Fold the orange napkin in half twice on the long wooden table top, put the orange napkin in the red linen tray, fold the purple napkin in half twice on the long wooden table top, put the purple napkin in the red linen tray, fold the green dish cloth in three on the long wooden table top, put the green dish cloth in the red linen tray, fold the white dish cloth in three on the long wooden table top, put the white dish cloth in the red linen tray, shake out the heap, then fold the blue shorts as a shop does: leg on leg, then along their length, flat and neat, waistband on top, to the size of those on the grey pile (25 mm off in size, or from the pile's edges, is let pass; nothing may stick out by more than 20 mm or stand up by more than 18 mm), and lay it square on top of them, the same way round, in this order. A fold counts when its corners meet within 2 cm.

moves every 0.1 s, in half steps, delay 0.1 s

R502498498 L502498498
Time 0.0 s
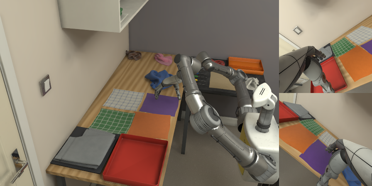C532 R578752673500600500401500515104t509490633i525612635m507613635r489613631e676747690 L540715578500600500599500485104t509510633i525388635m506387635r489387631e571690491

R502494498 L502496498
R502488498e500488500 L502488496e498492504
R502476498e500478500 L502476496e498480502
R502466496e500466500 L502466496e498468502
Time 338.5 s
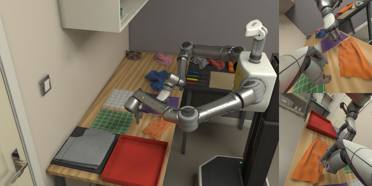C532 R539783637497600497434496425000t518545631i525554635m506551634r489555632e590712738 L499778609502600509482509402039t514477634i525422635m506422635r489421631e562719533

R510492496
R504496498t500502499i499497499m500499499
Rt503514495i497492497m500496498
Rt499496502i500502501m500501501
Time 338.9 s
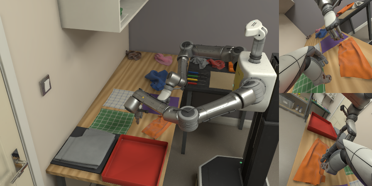C532 R540782637498600497434496425000t517542632i525553635m506552634r489555632e590712737 L499778609502600509482509402039t514477634i525422635m506422635r489421631e562719533

Rt499495502i501510501m500510501r500508500
R502498504500504500500t498491502i502513501m500514502r500509499
R502498506500510500500t499492500i501518501m500514500r500513500
R500500508500516500500t498491500i499513500m500512500r500512500
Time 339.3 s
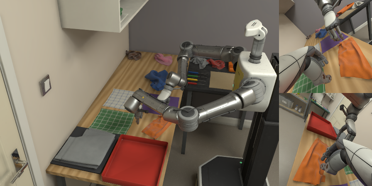C532 R540782637498600497432496427015t516535634i526566636m506566636r489564631e591713738 L499778609502600509482509402039t514477634i525422635m506422635r489421631e562719533

R498500508500520500500t499491500i499509499m500509499r500511500
R498502510502524500500t499495501i499504499m500506500
R498502510502526500500
R500504512500526498500
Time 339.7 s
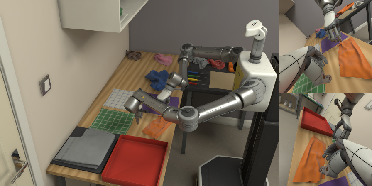C532 R539782639498600498420497439032t515527634i525575635m506575635r489575631e591717738 L499778609502600509482509402039t514477634i525422635m506422635r489421631e562719533

R500502512500526498500
R498504510502528500500
R498506510502528500500
R498506508502526498500e494510488
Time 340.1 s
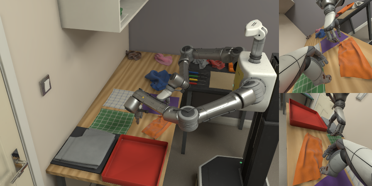C532 R538784641499600498410498457032t515527635i525575635m506575635r489575631e592722737 L499778609502600509482509402039t514477634i525422635m506422635r489421631e562719533

R500504508502526498500
R500506508502528500500
R500508508500528500500
R498508508500526500500
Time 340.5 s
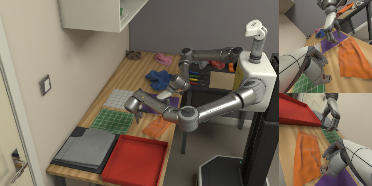C532 R538785643500600499403499476032t515527635i525575635m506575635r489575631e591725735 L499778609502600509482509402039t514477634i525422635m506422635r489421631e562719533

R498510510502526498500
R500514510502528498500
R502518508500528498500
R500520508500526498500e494516480
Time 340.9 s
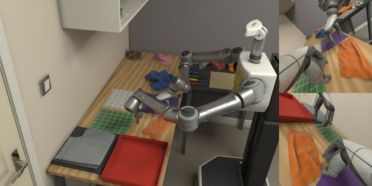C532 R537788645501600499400501496032t515527635i525575635m506575635r489575631e590729732 L499778609502600509482509402039t514477634i525422635m506422635r489421631e562719533

R498522506502526498500
R498524504502524498500
R498528504500522500500
R494530504500514500500
